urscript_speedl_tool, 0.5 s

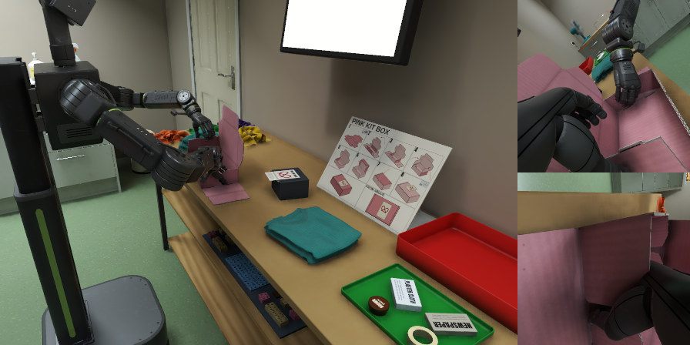R -136 601 1304, 58 76 30, -59 14 80, 0, tips 15 32 103, 18 41 105, 3 38 104, -10 36 100, -22 38 91. L -239 482 1478, 17 96 -21, -61 27 75, 64, tips 13 -1 105, 18 -78 106, 3 -78 105, -10 -79 102, -23 -79 90. Base. Camera 1379, 0 40 92, 100 0 0

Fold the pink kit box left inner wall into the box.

speedl(in_tool([0.000, 0.001, 0.000, 0.00, 0.00, 0.00]), a=5) # right
rq_move(255) # right
set_thumb([0.000, 0.000, 0.000]) # right
set_index([0.000, 0.000, 0.000]) # right
set_middle([0.000, 0.000, 0.000]) # right
set_ring([0.000, 0.000, 0.000]) # right
set_little([0.000, 0.000, 0.000]) # right
speedl(in_tool([-0.069, 0.209, -0.035, -0.05, -0.01, 0.00]), a=5) # left
rq_move(53) # left
set_thumb([-0.002, 0.003, -0.002]) # left
set_index([0.000, 0.000, 0.000]) # left
set_middle([0.000, 0.000, 0.000]) # left
set_ring([0.000, 0.000, 0.000]) # left
set_little([0.000, 0.000, 0.000]) # left
set_base([0.000, 0.000, 0.000])
